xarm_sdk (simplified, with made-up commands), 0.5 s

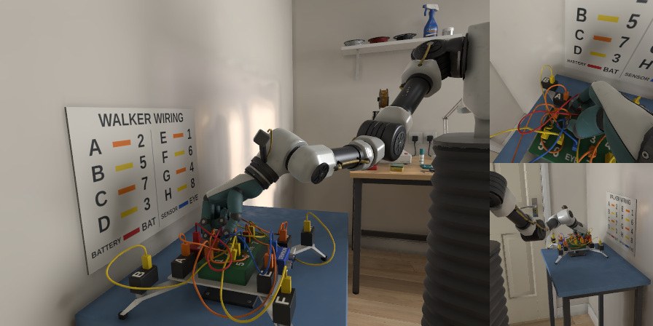R 710 -395 99, 50 20 -84, 39 -92 1, 0, tips 15 37 124, 16 58 126, 7 45 63, -10 43 56, -22 42 51. Base. Camera 1046 -20 324, -74 -65 -16, -66 75 -4
arm.set_servo_cartesian([710.0, -395.2, 98.8, 179.5, -32.5, 23.4])
arm.set_gripper_position(0)
arm.move_thumb(14.9, 36.6, 124.2)
arm.move_index(16.3, 57.6, 125.7)
arm.move_middle(6.7, 45.1, 62.6)
arm.move_ring(-10.2, 43.2, 56.0)
arm.move_little(-22.0, 41.9, 50.8)
base.move(0.0, 0.0, 0.0)

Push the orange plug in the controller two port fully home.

arm.set_servo_cartesian([709.1, -394.9, 88.4, 180.0, -32.2, 24.1])
arm.move_thumb(19.0, 69.5, 107.6)
arm.move_index(22.4, 24.5, 107.7)
arm.move_middle(6.6, 45.2, 63.2)
arm.move_ring(-10.3, 43.5, 55.8)
arm.move_little(-21.6, 41.9, 50.7)
base.move(-0.1, 0.0, 0.0)
